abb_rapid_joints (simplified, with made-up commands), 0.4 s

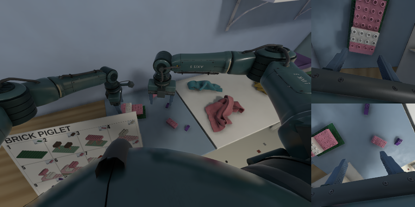R joints 82 37 -93 101 -98 83 85, 454 -142 935, 0 0 -100, -35 -94 0, 79. L joints 81 9 -107 55 94 -69 -53, 557 61 848, -1 -2 -100, -99 16 1, 72. Torso joints 441. Base. Head -15 50. Camera 104 -21 1365, 62 -17 -77, -26 -97 0
T_ROB_R: MoveAbsJ [82.2,37.2,-93.2,100.9,-97.9,83.5,85.0], v10, fine, tool0;
T_ROB_R: g_MoveTo 78.9;
T_ROB_L: MoveAbsJ [80.7,9.0,-107.2,55.4,94.3,-69.1,-52.7], v10, fine, tool0;
T_ROB_L: g_MoveTo 72.4;
Set_torso [441.2];
Set_base [0.0,0.0,0.0];
Set_head [-15.1,50.0];

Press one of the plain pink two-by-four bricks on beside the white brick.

T_ROB_R: MoveAbsJ [76.7,42.9,-95.5,104.6,-103.5,78.6,101.2], v200, fine, tool0;
T_ROB_R: g_MoveTo 87.9;
T_ROB_L: MoveAbsJ [84.1,25.7,-107.4,70.0,95.3,-69.8,-63.7], v300, fine, tool0;
T_ROB_L: g_MoveTo 55.4;
Set_base [-0.2,0.2,0.0];
Set_head [-15.0,49.9];
